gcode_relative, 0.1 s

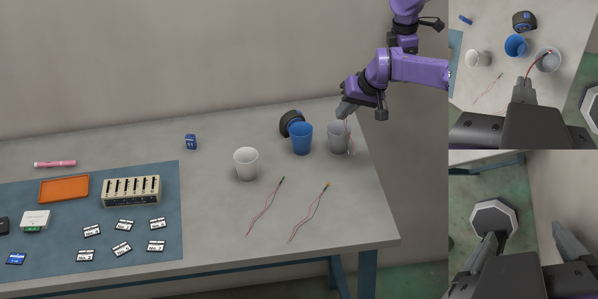R 316 -372 975, 0 0 -100, 0 -100 0, 94. L 533 -153 1022, 46 -32 -83, -89 -9 -45, 0. Camera 817 1202 2127, 1 -76 -65, -99 8 -11

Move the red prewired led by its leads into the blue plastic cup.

T2 G91 G1 X16.6 Y-0.5 Z0.7 A0.0 B0.0 C-0.9 S0.0
